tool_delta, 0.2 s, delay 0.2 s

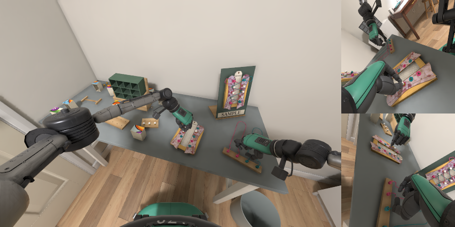R 327 489 231, 7 99 9, -57 -4 82, 7, tips 17 31 107, 18 63 107, 6 43 74, -10 40 66, -21 39 59. L 72 498 362, 9 99 6, -87 5 48, 0, tips 15 -41 124, 16 -53 126, 6 -43 70, -10 -40 62, -21 -40 56. Base. Head 0 41. Camera 538, 0 72 69, 100 0 0

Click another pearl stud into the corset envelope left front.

R499501501500500500501t500500500i500500500m499500500r500500500l501500500 L500500497500501500505t501510501i499491500m500501503r500499501l499499501 B500500500
